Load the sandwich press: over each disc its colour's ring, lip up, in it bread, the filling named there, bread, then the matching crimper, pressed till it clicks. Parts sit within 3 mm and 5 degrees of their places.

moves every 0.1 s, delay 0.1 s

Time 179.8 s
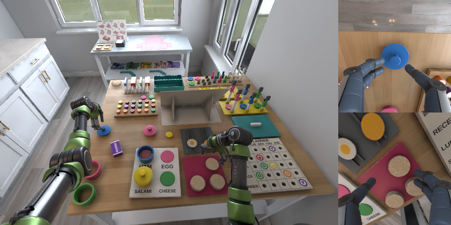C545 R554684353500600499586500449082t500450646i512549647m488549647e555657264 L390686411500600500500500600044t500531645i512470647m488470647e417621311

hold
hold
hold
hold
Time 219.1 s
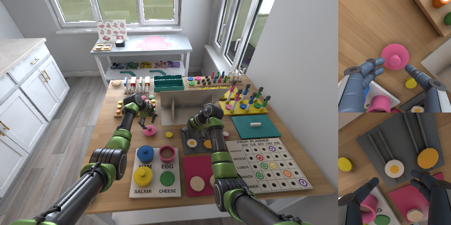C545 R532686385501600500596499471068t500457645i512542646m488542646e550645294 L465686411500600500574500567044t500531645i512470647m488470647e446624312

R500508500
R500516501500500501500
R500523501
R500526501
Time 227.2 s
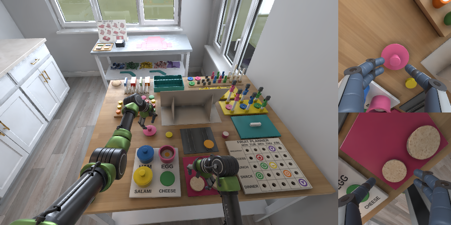C545 R533690327500600500579500438082t500450646i512549647m488549647e552659233 L465686411500600500574500567044t500531645i512470647m488470647e446623313

R499526498
R500522499
R500515499
R500508499
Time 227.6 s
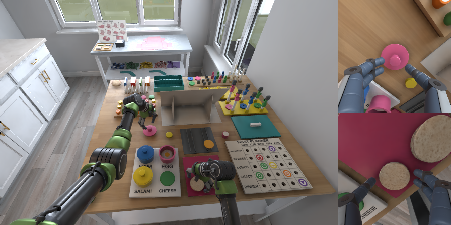C545 R532699327500600500579500439082t500450646i512549647m488549647e552658231 L465686411500600500574500567044t500531645i512470647m488470647e446623313

hold
hold
Rt500504500i500496500m500496500
Rt500511500i500489500m500488500
Rt500511500i500489500
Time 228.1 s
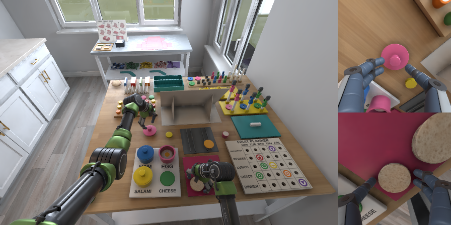C545 R532700327500600500579500439078t500452646i512548647m488547647e552658230 L465686411500600500574500567044t500531645i512470647m488470647e446623313

Rt500512500i500488500m500488500
Rt500500499i500498500m500499500
Rt500503499m500498499
Rt500505499i500498499m500496499
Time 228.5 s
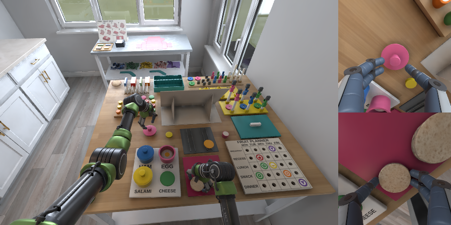C545 R532700327500600500579500438066t500458646i512541647m488541647e552658230 L465686411500600500574500567044t500531645i512470647m488470647e446623313

hold
Rt500506500i500496500m500495500
Ri500496500
Rm500495500
Ri500496500
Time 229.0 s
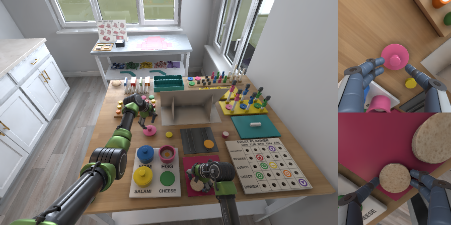C545 R532700327500600500579500439063t500460645i512540647m488540647e552658230 L465686411500600500574500567044t500531645i512470647m488470647e446623313

R500499499
R500493499
R498485501
R491474508500498500500
R482467517500495500500t500505500i500496500m500495500
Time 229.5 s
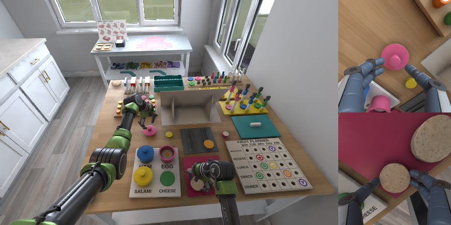C545 R532697327500600500579500439062t500460645i512539647m488539647e552658231 L465686411500600500574500567044t500531645i512470647m488470647e446623313

R472468527500492500500
R464473535500490500500
R458480541500488500500
R455484544500487500500
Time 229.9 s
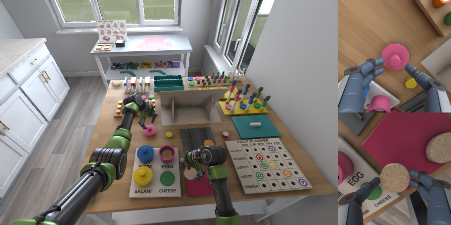C545 R522686337500600500585500447060t500461646i512539647m488539647e551659245 L465686411500600500574500567044t500531645i512470647m488470647e446623313

R453486545500487500500
R453487544500488501500
R456487542500488501500
R461488538500489501500t500505499i500496499m500495499
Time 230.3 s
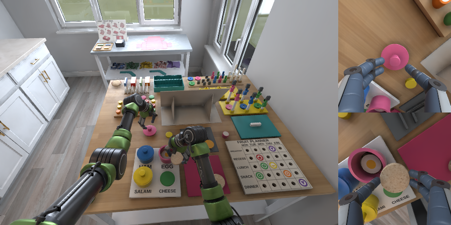C545 R505682354501600499592499461060t500461646i512538647m488538647e545656267 L465686411500600500574500567044t500531645i512470647m488470647e446623313

R470491529501491501500
R480494519501494501500
R490496509
hold
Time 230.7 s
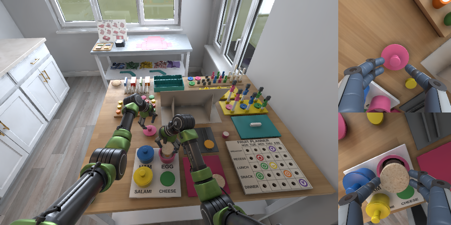C545 R495679364500600499596500471059t500462645i512537646m488537646e538651281 L465686411500600500574500567044t500531645i512470647m488470647e446624312

hold
hold
R500500499
hold
R500504499
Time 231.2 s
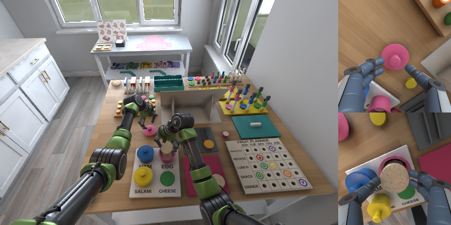C545 R494678365500600500596500471058t500462645i512537646m488537646e538650282 L465686411500600500574500567044t500531645i512470647m488470647e446624313

R500509498
R500515498
R500517498
R501516499
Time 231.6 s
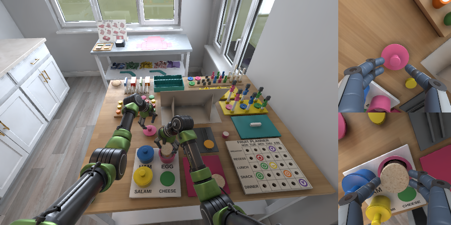C545 R494682364500600500596500471058t500462645i512537646m488537646e538651281 L465686411500600500574500567044t500531645i512470647m488470647e446624313

R501512499
hold
R500502499i500498500m500497500
Rt500501500i500499500m500499500
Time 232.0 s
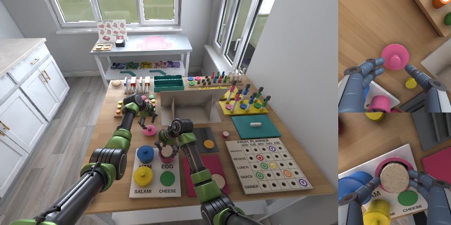C545 R494686364500600500596500471058t500462645i512537646m488537646e539651280 L465686411500600500574500567044t500531645i512470647m488470647e446624313

Rt500499500i500501500m500501500
Rt500498500i500502500m500502500
Rt500497500i500504500m500504500
Rt500495500i500505500m500505500
Rt500488500i500512500m500511500
Rt500486500i500513500m500513500
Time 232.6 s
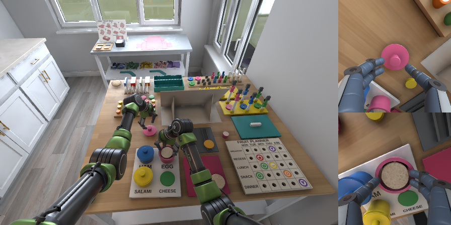C545 R494687365500600500596500471065t500459645i512541646m488541646e539651280 L465686411500600500574500567044t500531645i512470647m488470647e446624313

hold
Rt500495500
hold
hold
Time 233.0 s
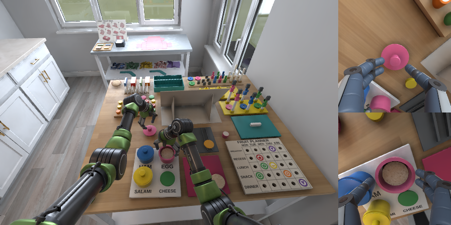C545 R494687365500600500596500471091t500445645i512553646m488554646e539651280 L465686411500600500574500567044t500531645i512470647m488470647e446624313

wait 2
R501494498t500501500i500499500m500499500 L500504498
R504490496500501500500 L500510498
R516487490500503500500 L499519498
R529489483500505499500t500504500i500497500m500496500 L499524499
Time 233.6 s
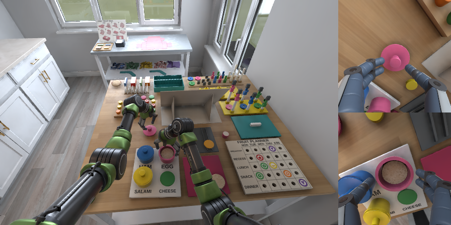C545 R495684364500600500596500471090t500446645i512553646m488553646e539651280 L465689411500600500574500567044t500531645i512470647m488470647e446623313

R540491476500507499500t500507501i500495501m500495501 L499523498
R547494472500509500500t500503500i500497500m500497500 L500517498t500496500i500505500m500504500
R550497470500510500500i500499500 L500509497t500488500i500513500m500512500
R552499469500510500500 L500503498t500488500m500512500
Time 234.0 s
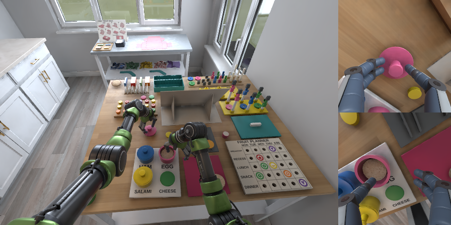C545 R509682356500600500592500462081t500450646i512549647m488549647e544655271 L464697411500600499574501567040t500529645i512473647m488472647e446621314

R552500469500510499500 Lt500488500i500512500m500512500
R552500469500510499500 Lt500495500i500506500m500506500
R552500469499510499500 Lt500495500i500504500m500506500
R551499469499510500500 Lt500493497i500505497m500506497
